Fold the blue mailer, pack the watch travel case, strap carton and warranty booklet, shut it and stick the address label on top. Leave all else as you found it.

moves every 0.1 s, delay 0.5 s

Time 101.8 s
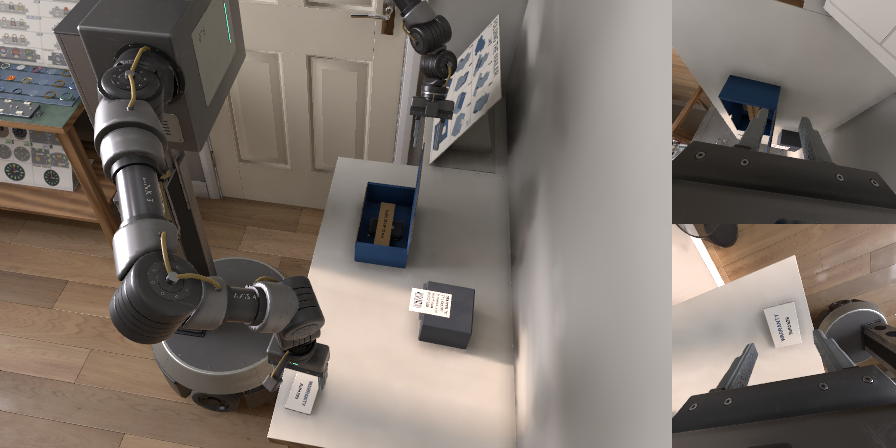C550 R484774375500600500404500527078e440666354 L560758533489582444598500482044e523663602

R502528500500499500500
R500523500
R499520500
R499512501
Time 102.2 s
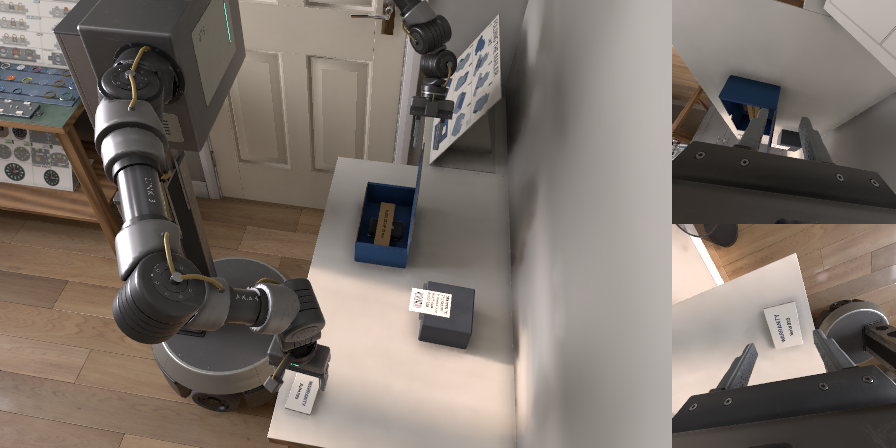C550 R484778375500600500404500527078e441667354 L560758533490582443598500482044e523663602

hold
R500500500
hold
R500500500500500500470
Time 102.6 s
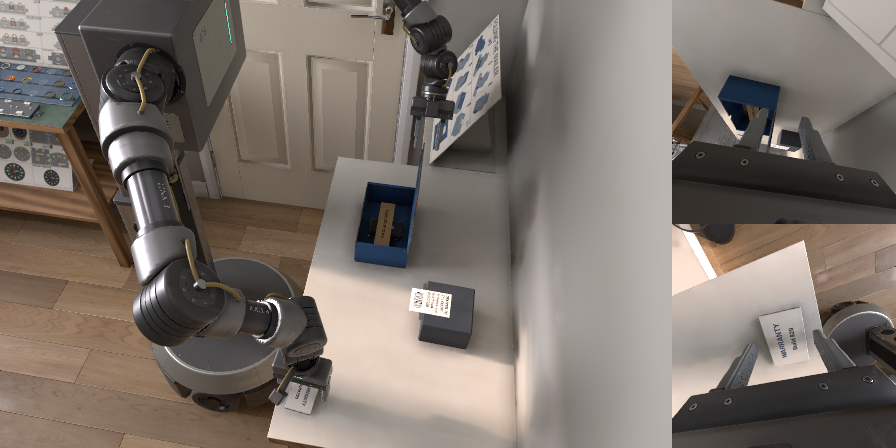C550 R485789375500600500403500526078e445675357 L560758533489582444598500482044e523663602

hold
hold
hold
R500500500
hold
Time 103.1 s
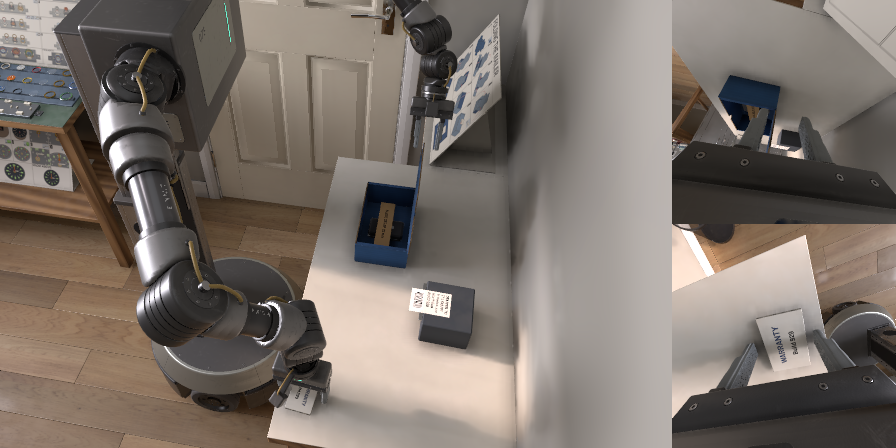C550 R485791375500600500403500526078e446677358 L560758533489582443598500482044e523663602

hold
R499500500500500500490
R499497500
R500490500
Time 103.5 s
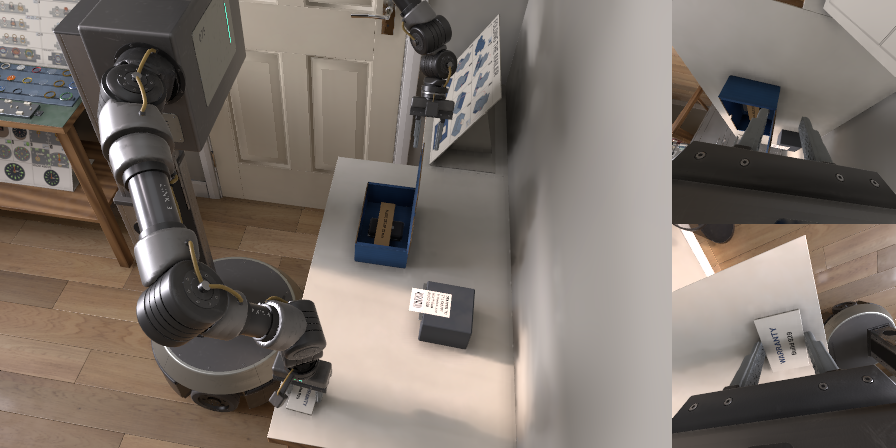C550 R485792375500600500403500526055e446677358 L560758533489582443598500482044e523663602

R501479500e496485495
R500467500
R499468501
R499482500
R500495500
hold
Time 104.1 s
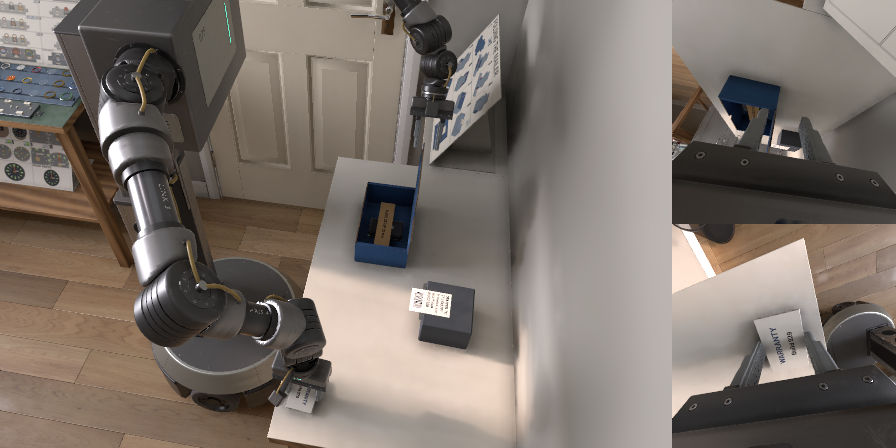C550 R485789375500600500403500526055e446676357 L560758533489582444598500482044e523663602

hold
hold
hold
R508495521
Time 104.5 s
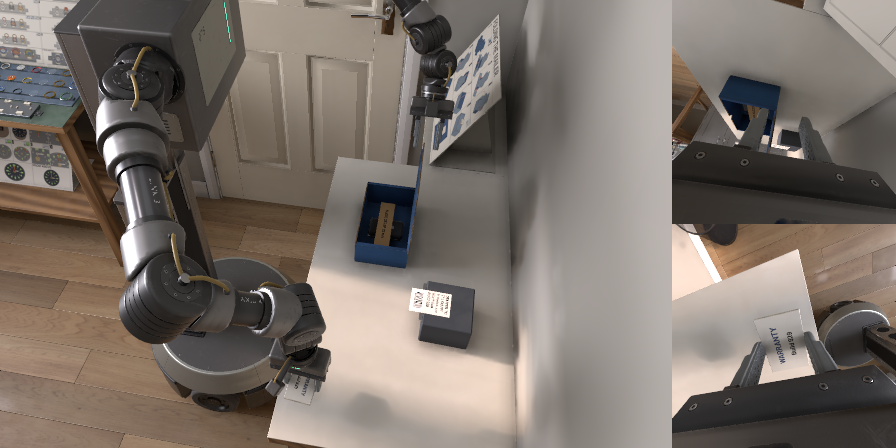C550 R485779375500600500403500526055e443669355 L560758533489582443598500482044e523663602

R517491541
R523488553499499500500
R523488553e540500518
R523488553500498500500
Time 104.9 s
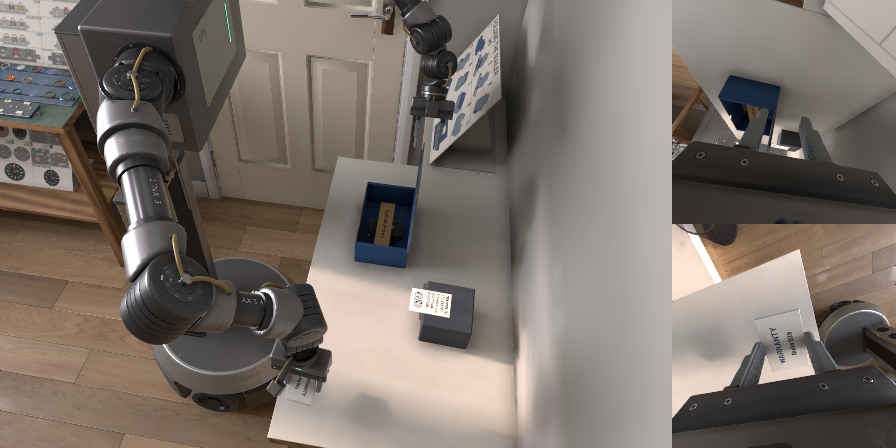C550 R485779375500600500403500526055e443669355 L560758533489582444598500482044e523663602

R522489552
R521491552
R522492553500499501500
R523494553500498501500
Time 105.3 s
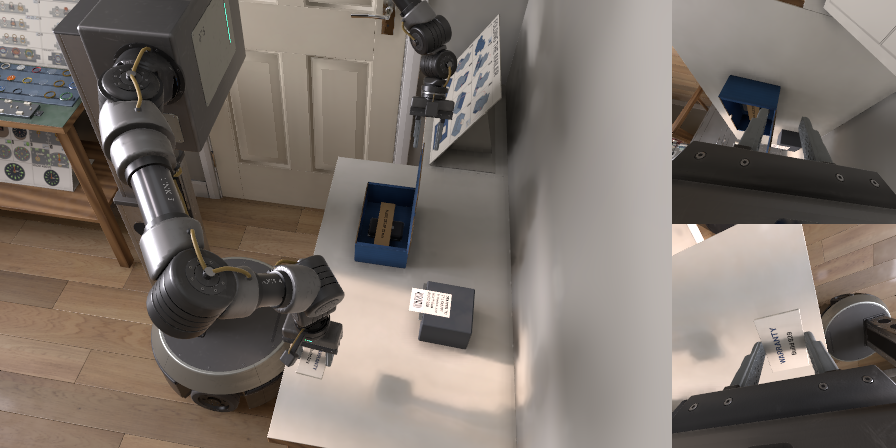C550 R491776391500600500403500525055e451670358 L560758533489582444598500482044e523663602

R523495553e540503538
R523496553e538501540
R522496552500499499500e535501542
R522495553500498499500
